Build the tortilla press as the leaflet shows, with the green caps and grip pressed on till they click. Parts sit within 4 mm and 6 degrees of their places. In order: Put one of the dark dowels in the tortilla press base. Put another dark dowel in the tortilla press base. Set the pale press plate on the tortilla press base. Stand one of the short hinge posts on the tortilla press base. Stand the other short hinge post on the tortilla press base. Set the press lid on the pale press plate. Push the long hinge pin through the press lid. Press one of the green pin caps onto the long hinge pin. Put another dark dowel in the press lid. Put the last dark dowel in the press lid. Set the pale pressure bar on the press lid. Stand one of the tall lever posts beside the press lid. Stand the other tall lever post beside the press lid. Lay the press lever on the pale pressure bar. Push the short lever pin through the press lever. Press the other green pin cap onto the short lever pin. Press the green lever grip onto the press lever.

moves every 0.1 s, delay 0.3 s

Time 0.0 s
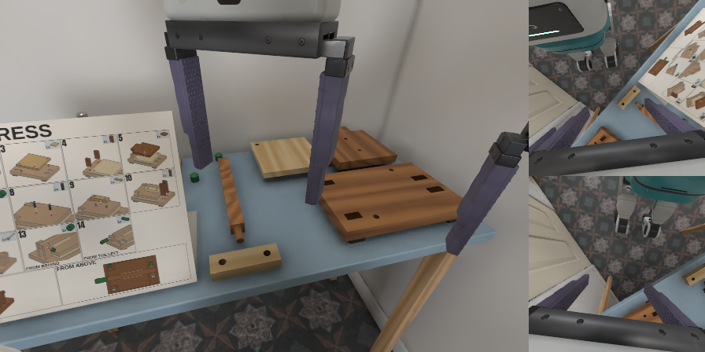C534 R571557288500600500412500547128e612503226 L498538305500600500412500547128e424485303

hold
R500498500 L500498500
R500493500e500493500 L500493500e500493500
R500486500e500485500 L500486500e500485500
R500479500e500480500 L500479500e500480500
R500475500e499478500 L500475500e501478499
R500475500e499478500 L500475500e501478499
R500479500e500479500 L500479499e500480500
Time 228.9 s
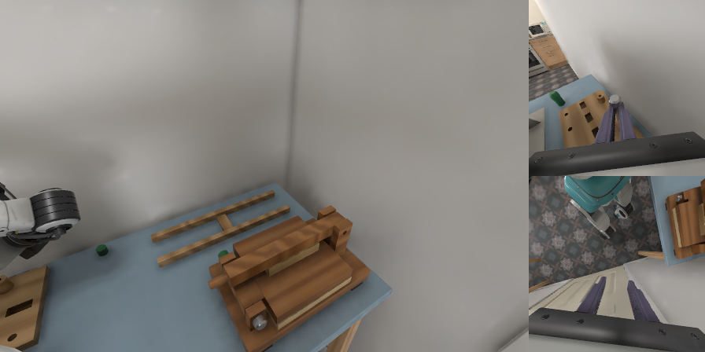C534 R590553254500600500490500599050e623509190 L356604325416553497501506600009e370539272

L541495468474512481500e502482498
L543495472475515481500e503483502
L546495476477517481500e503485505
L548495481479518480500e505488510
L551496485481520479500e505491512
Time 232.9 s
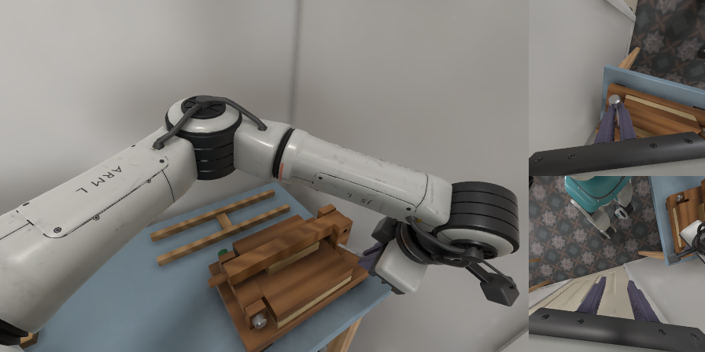C534 R590552254500600500490500599050e622509190 L553602326498587549434536434009e484531318

L501501504503505503500
hold
hold
hold
hold
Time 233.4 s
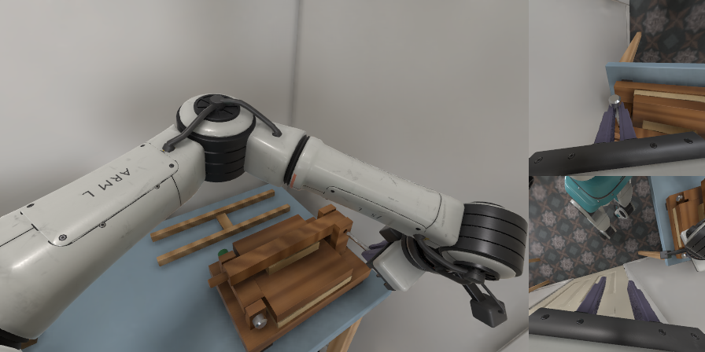C534 R590552254500600500490500599050e622509190 L556602330500582558420534451009e487530316

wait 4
L499500500
L499501500501501500500
L499502500
L499501501
L498500502
L497500504
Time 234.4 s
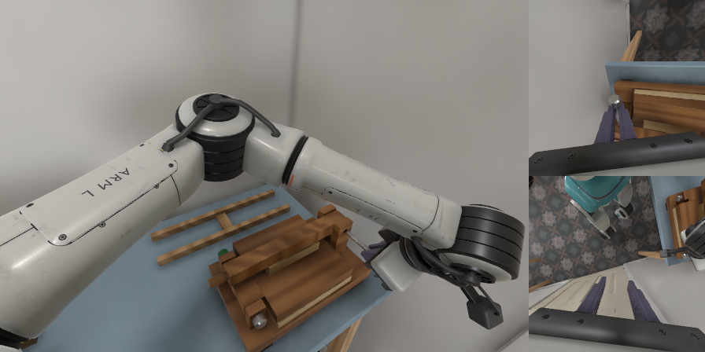C534 R590552254500600500490500599050e622509190 L555603330500581558419535453009e487530316

L497500505
L497499505
L497500504
L497500505
L497500506
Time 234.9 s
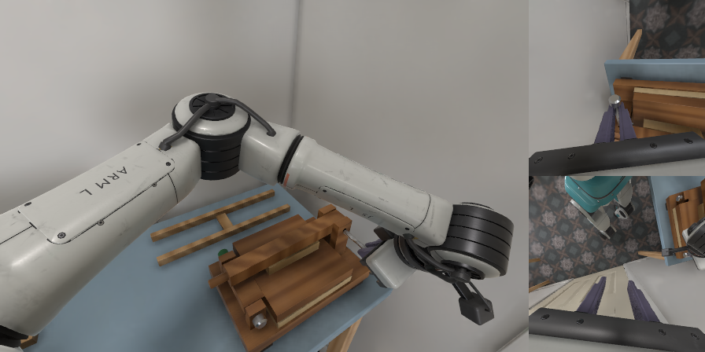C534 R590552254500600500490500599050e622509190 L554603332500581559419535453009e485530317

L496501507
L496501507500500500500
L497501504
L498501504
L497501505
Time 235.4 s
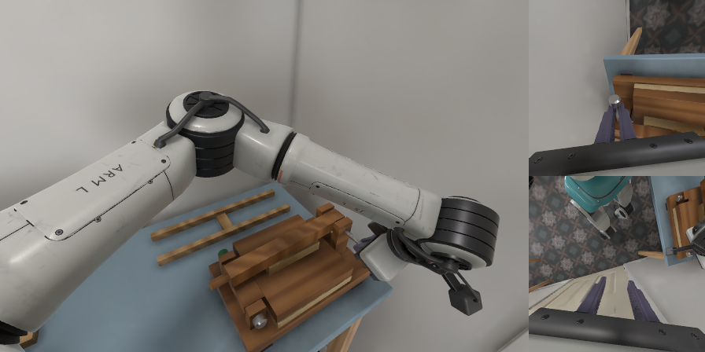C534 R590552253500600500490500599050e622509190 L553603335500581559419535453009e484530318

L497501505
hold
hold
L495502508499499500500
L492502514
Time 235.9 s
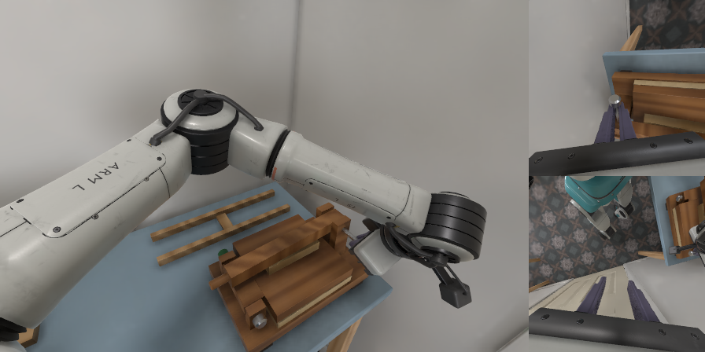C534 R590552254500600500490500599050e622509190 L551603337500581559419535453009e482530319

L494503511
L497503504499500500500
L499503501
hold
L500500500500500500500
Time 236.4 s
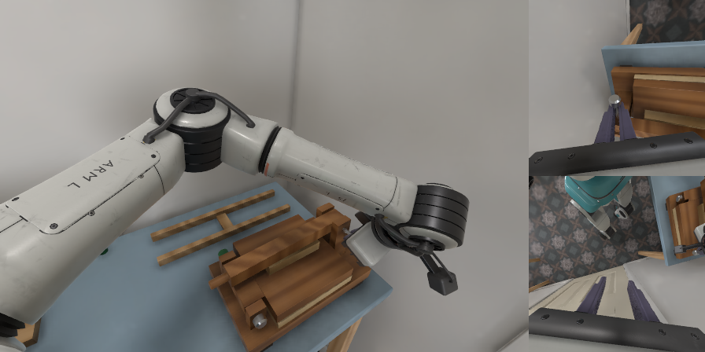C534 R590552254500600500490500599050e623509190 L549603341500581559419535452009e479530321

L500500500
hold
hold
L500500500500500500510
L500500500500500500508
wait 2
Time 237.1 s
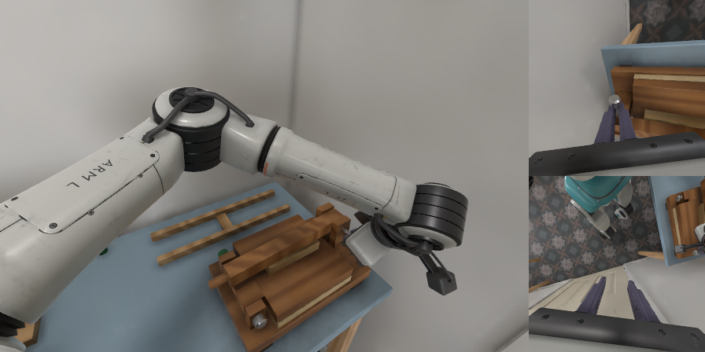C534 R590552254500600500490500599050e622509190 L549602341500581559419535452009e479530321

hold
L498495499499500500500
L496489498
L495484497
L494483496499500500500
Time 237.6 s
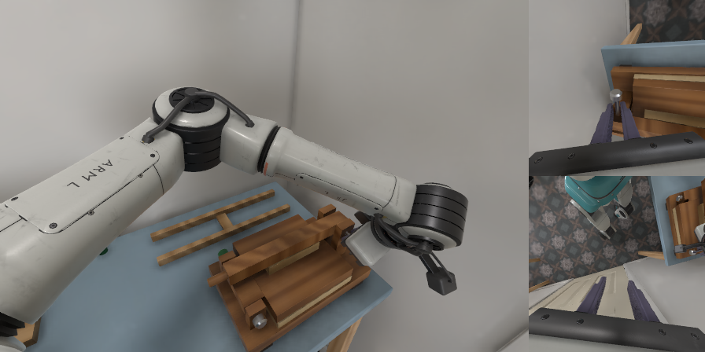C534 R590552254500600500490500599050e622509190 L549602340500581559419534452017e479530321

L500488491493503496500
L508497485485506492500
L511502481481507489500
L513503480481508489483
L513502480481508489500
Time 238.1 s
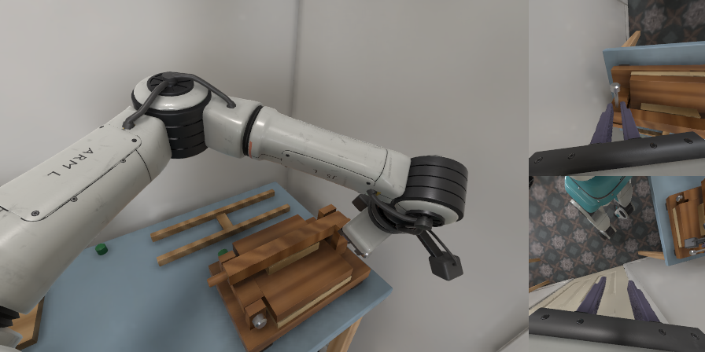C534 R590552254500600500490500599050e622509190 L548595337505585552419534452017e474526322

L513502481482507489500
L510506488488505492500
L507512497
L505514502
L504514502
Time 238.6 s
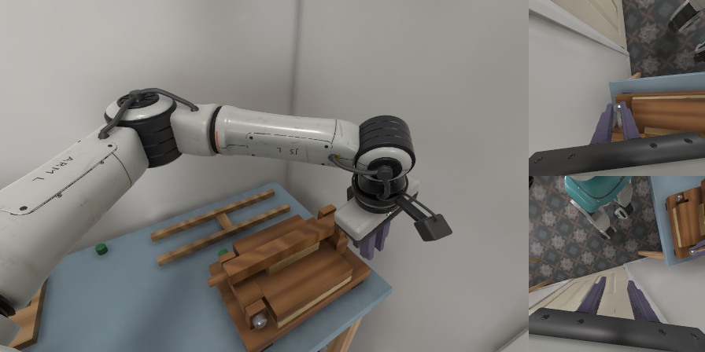C534 R590552254500600500490500599050e622509190 L555596327528594518419534452017e462532327

L502510502
L500509503
L497508507
L493508511
L493508512
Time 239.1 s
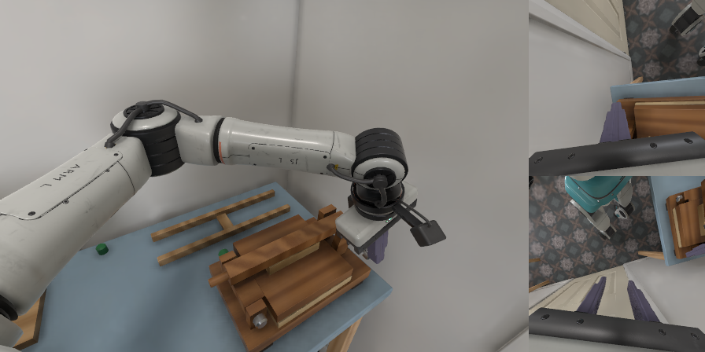C534 R590552254500600500490500599050e623509190 L557601327530594517419535452000e463536328

hold
L495510508
hold
hold
L496509507500499502500
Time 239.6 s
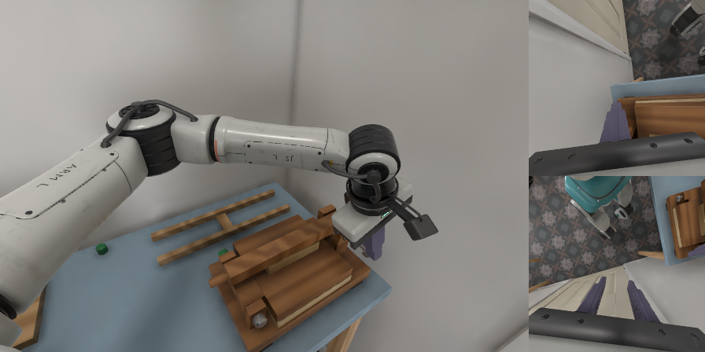C534 R590552254500600500490500599050e623509191 L556600328531594516419535453000e461536328

L496507507499499501500
L495507508
L494509510
L493510511501498503500
L493511512
L493512513
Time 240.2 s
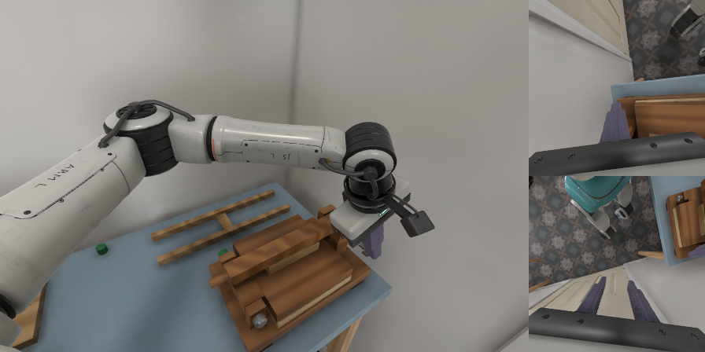C534 R590552254500600500490500599050e623509191 L556600329532593515419535453000e460537328

L492512514
L501503501500500500500
hold
L501504501
hold
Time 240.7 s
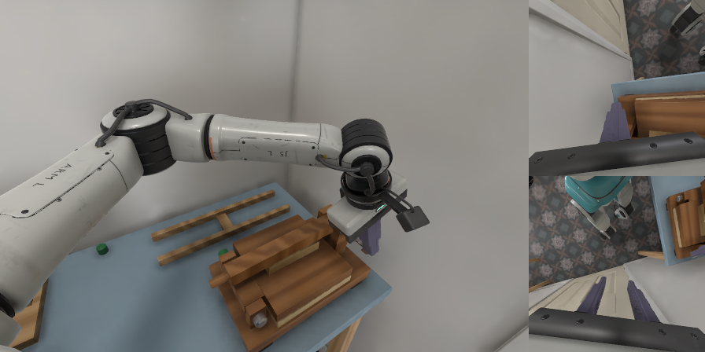C534 R590552254500600500490500599050e623509191 L555599331533593515419536453000e459536329

hold
hold
L499504502
L498506504500499502500
L496507505501499503500
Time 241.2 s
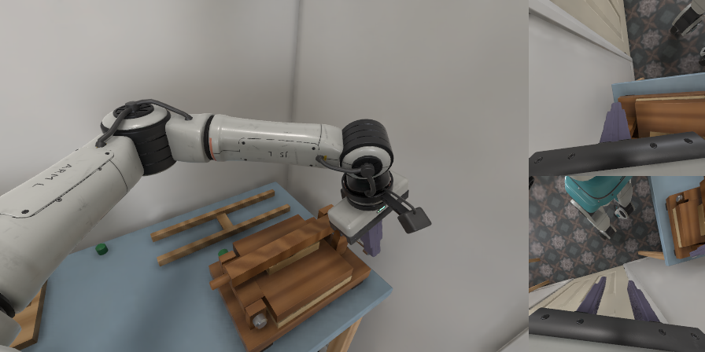C534 R590552254500600500490500599050e622509190 L556599329533593515419536453000e459536328

L495509506501498503500
L494512508501498503500
L493514509501498504500
L500501501499500500500
hold
hold
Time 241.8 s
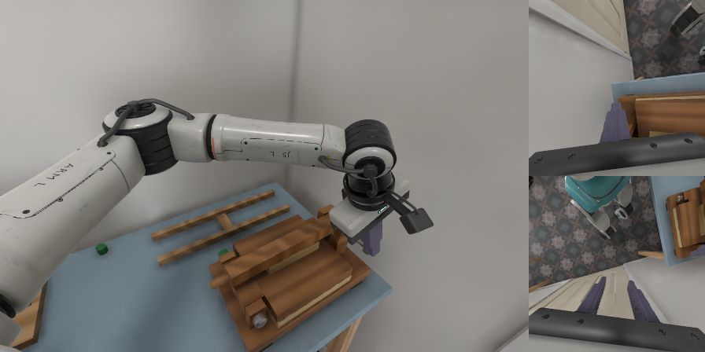C534 R590552254500600500490500599050e623509191 L556599330532593516419536453000e460536328

hold
hold
hold
L499502502
L498504503501499501500
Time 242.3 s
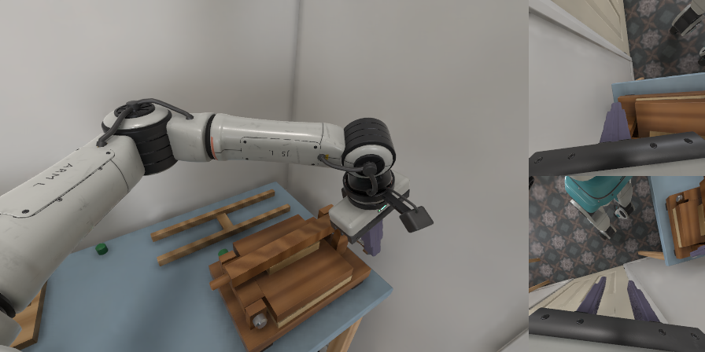C534 R590552254500600500490500599050e622509190 L556599330532593515419535453000e459536328

L497506504
L497507505501499502500
L496509506501499502500
L495510507502499503500
L493512509501498503500
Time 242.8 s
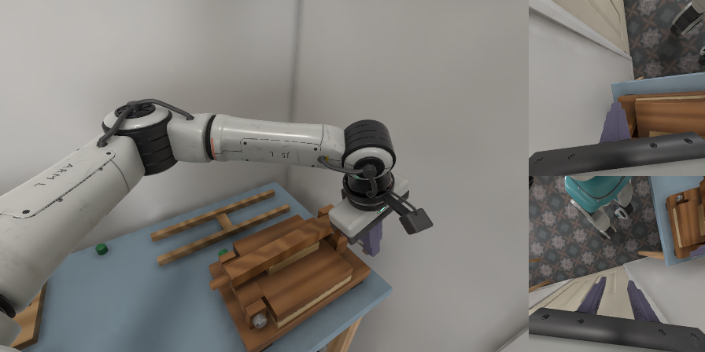C534 R590552254500600500490500599050e622509190 L556599330532593516419536453000e459536328

L500501502500500500500
hold
L501502501
hold
hold
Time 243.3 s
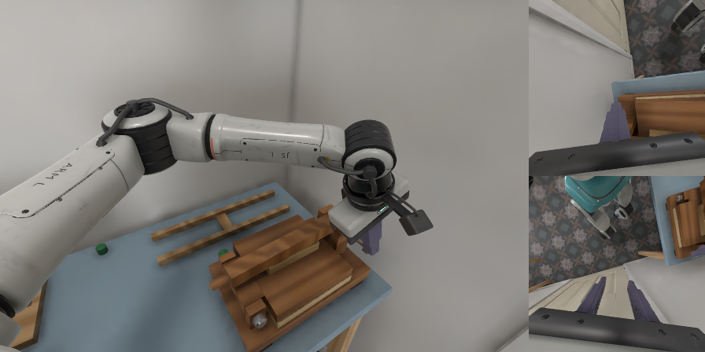C534 R590552254500600500490500599050e622509190 L556599330532593517419536454000e459536328

hold
hold
L499497500
L498493498500500500526
L501493494
L504497491
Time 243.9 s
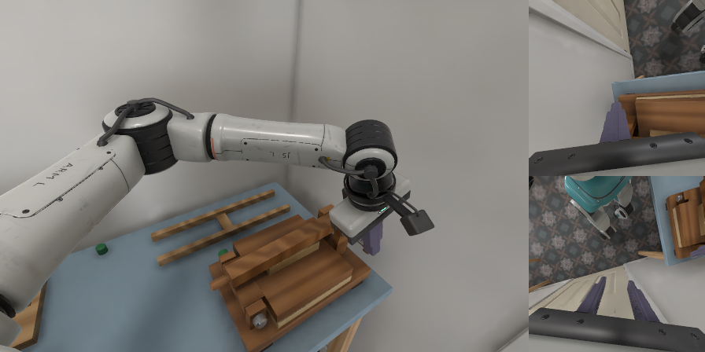C534 R590552254500600500490500599050e622509190 L556599330532593517419536454000e460536328

L506499490
L505500491
L504500494
L502500497
hold
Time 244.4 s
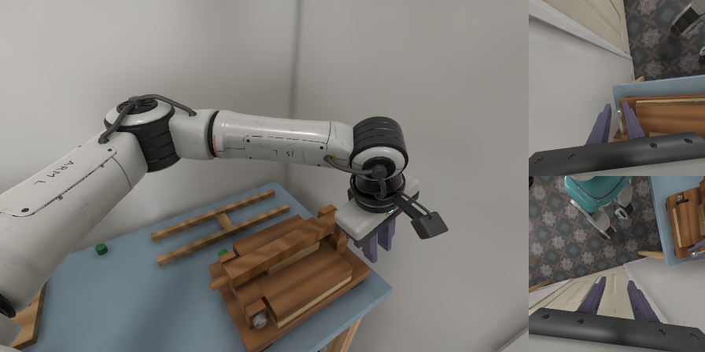C534 R590552254500600500490500599050e622509190 L557597326532593517419536454026e461535327

hold
hold
L500505500500499502474
L500510500499498503500
L502513501
L502512503
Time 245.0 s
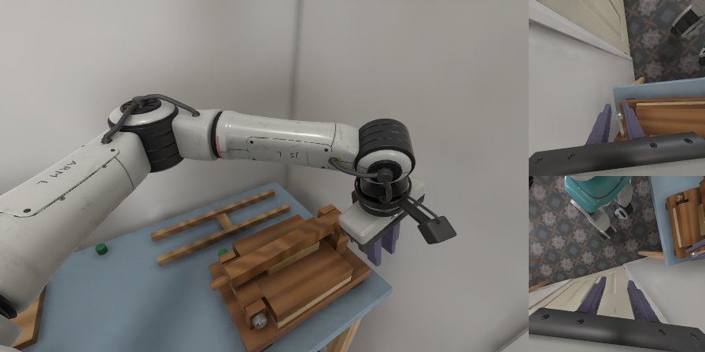C534 R590552254500600500490500599050e622509190 L558597325532593517419536453026e462534327

L500508505
L498503505
L498500504
hold
L500500500
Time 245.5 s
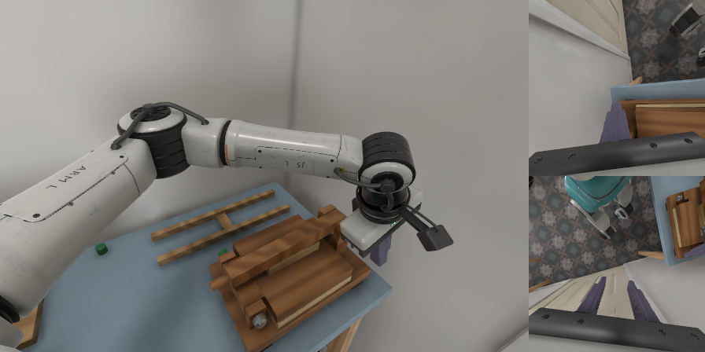C534 R590552254500600500490500599050e622509190 L558602326529594517419534452000e464537327

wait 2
L499500502
L497500504
L497500505
L497500505501500500500
L496500505
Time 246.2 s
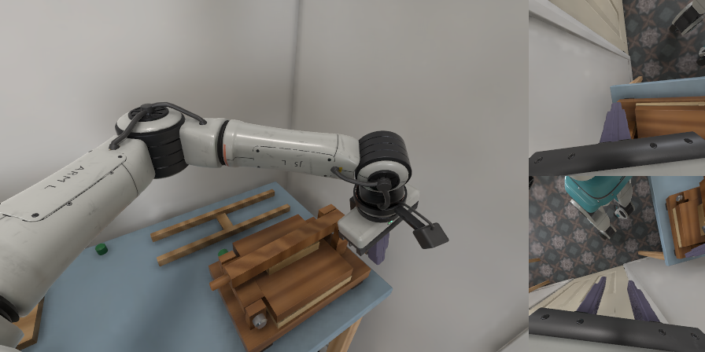C534 R590552254500600500490500599050e622509190 L558602327529594517419534452000e464537327

L496500505
L496501506
L496501506
L497500505
L497500504
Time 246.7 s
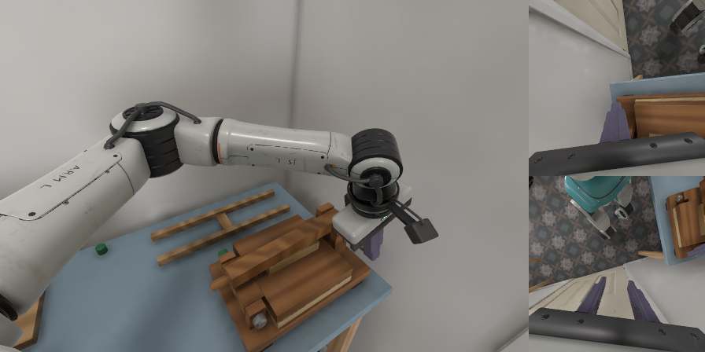C534 R590552254500600500490500599050e622509190 L556602330529594518419534452000e461537327

L497500505
L496500505
L496500505
L497500504
L497500504
